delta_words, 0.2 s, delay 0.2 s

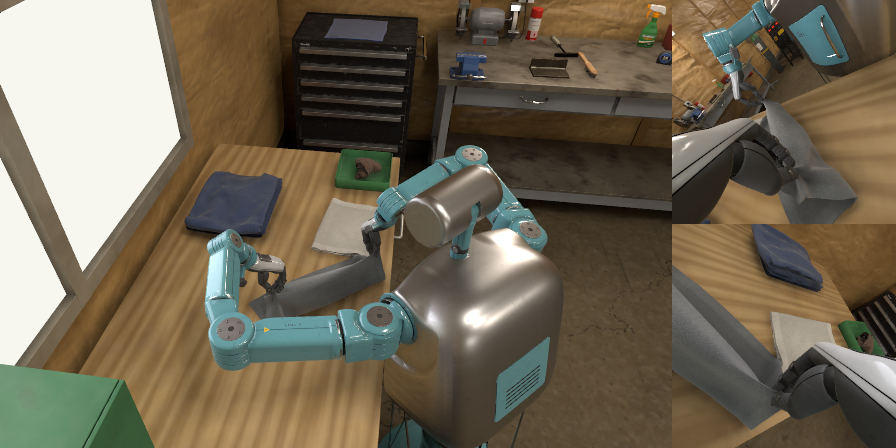R 123 1064 1146, 13 97 -23, -48 26 84, 0, tips 14 40 124, 20 54 125, 5 55 125. L -166 1043 972, 1 100 0, -87 1 -50, 0, tips 17 -42 123, 21 -58 126, 4 -52 124. Base. Camera 1979, 0 64 77, 100 -1 0

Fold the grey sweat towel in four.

R left 12 down 13 away 25 tipaway 1 tipleft 1t507536480i499476487m500487494 L left 15 down 18 away 27 tipaway 0t503467481i498527486m501509494
